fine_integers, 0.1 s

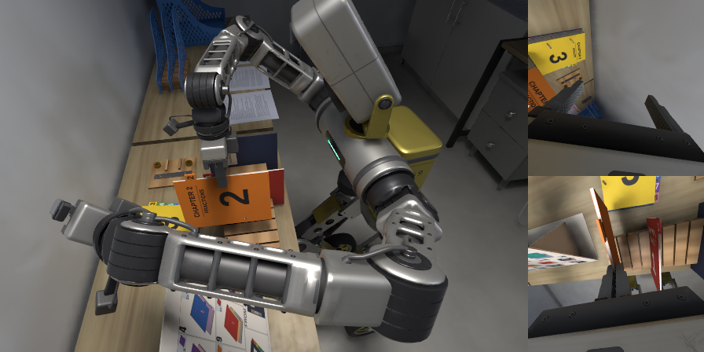R 394 41 232, 2 17 -99, -12 -98 -17, 3. L 600 163 331, 53 -69 -49, 64 -6 77, 110. Base. Camera 382 503 728, -12 -67 -74, -97 23 -5
39397,4106,23158,-29684,1874,-207,329,59981,16340,33061,17518,11271,958,11000,0,0,0

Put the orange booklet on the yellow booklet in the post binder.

43725,1003,22708,-28012,2011,-479,0,59990,16362,33073,17546,11252,945,11000,-17,-8,1
